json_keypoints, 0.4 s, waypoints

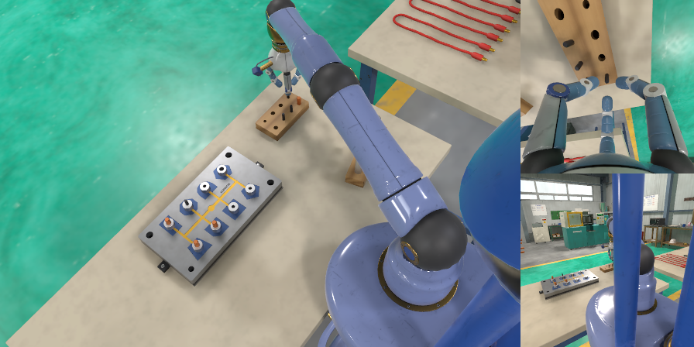R 635 -291 929, 0 0 -100, 71 -70 0, 29, tips 0 -23 147, 19 12 147, -20 11 146. Base. Camera -5 428 1965, 41 -36 -84, -76 -64 -10
{"arm": {"points": [634.9, -290.8, 1049.5, 617.1, -273.4, 929.5, 652.2, -308.0, 929.4], "thumb": [0.0, -22.7, 146.7], "index": [19.4, 11.7, 146.6], "middle": [-19.6, 11.4, 146.1]}, "base": [0.0, 0.0, 0.000]}

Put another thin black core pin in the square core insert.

{"arm": {"points": [634.1, -289.8, 1037.5, 619.6, -275.6, 917.5, 648.2, -303.9, 917.4], "thumb": [0.0, -17.7, 146.7], "index": [15.4, 8.8, 146.6], "middle": [-16.6, 9.4, 147.1]}}
